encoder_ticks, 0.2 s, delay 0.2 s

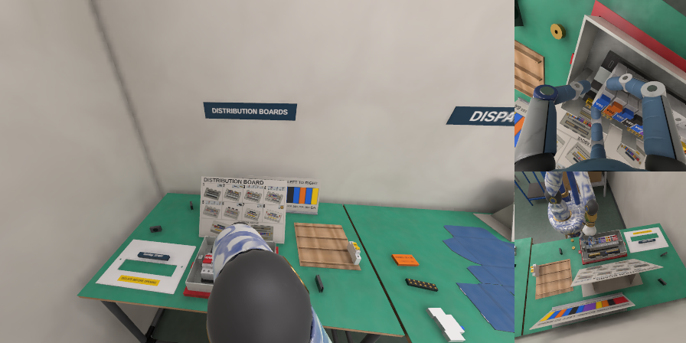R joints -84 26 -53 123 4 38 -55, 400 175 82, 21 -23 -95, 9 97 -21, 39, tips 0 -24 144, 24 5 140, -33 10 146. Torso joints 522. Base. Camera 27 158 720, 86 6 -51, 7 -100 0
1092,2340,1444,3445,2091,2484,1424,39,0,-24,144,24,5,140,-33,10,146,522,0,0,2048

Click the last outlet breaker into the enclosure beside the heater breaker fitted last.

1079,2352,1427,3451,2095,2472,1420,25,0,-26,145,23,8,144,-22,8,143,521,0,0,2048
